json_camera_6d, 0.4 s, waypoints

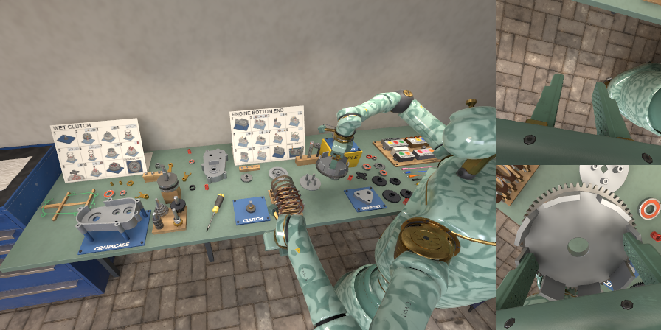R 362 -14 957, -1 73 68, 41 -62 67, 95. L 98 263 746, -5 48 88, 99 -11 12, 33. Base. Camera 865, -1 -75 -67
{"right": {"position": [0.362, -0.014, 0.957], "rotation": [-0.914, -0.284, 0.291, 0.407, -0.622, 0.669], "gripper": 0.095}, "left": {"position": [0.098, 0.263, 0.746], "rotation": [-0.156, -0.870, 0.468, 0.986, -0.111, 0.121], "gripper": 0.033}, "base": [0.000, 0.000, 0.000]}

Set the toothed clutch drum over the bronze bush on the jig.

{"right": {"position": [0.362, 0.010, 0.978], "rotation": [-0.914, -0.284, 0.291, 0.407, -0.618, 0.673], "gripper": 0.110}, "left": {"position": [0.098, 0.264, 0.746], "rotation": [-0.152, -0.870, 0.470, 0.987, -0.109, 0.118], "gripper": 0.033}, "base": [0.000, 0.000, 0.000]}
